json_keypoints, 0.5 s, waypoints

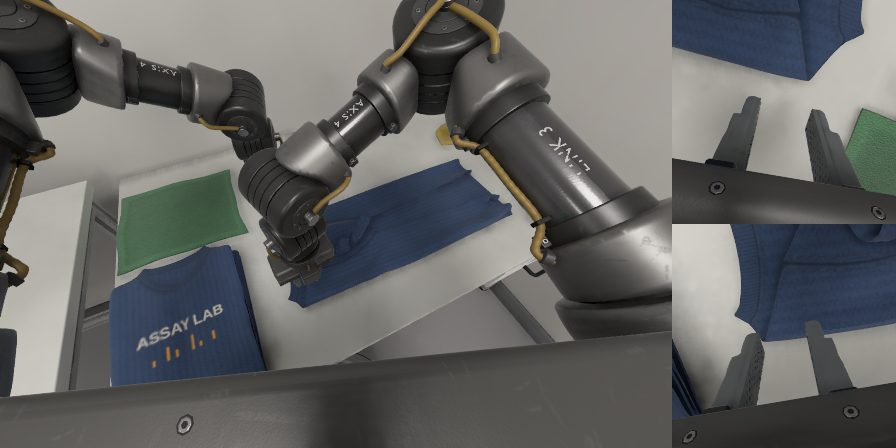R 338 38 853, 6 0 -100, 39 -92 2, 35. L 548 112 853, 6 0 -100, -39 92 -3, 38. Base. Head -5 55. Camera 122 -6 1352, 57 -5 -82, -9 -100 0
{"right": {"points": [331.2, 37.8, 972.3, 327.6, 63.1, 851.9, 349.0, 12.6, 853.2]}, "left": {"points": [540.3, 112.9, 972.4, 536.5, 139.0, 851.8, 559.2, 85.6, 853.5]}, "base": [0.0, 0.0, 0.000], "head": [-0.086, 0.961]}

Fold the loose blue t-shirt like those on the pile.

{"right": {"points": [319.5, 43.0, 905.0, 309.7, 69.2, 785.1, 328.7, 17.7, 784.9]}, "left": {"points": [533.3, 105.6, 904.0, 522.9, 133.0, 784.1, 542.9, 78.5, 783.9]}, "head": [-0.084, 0.960]}
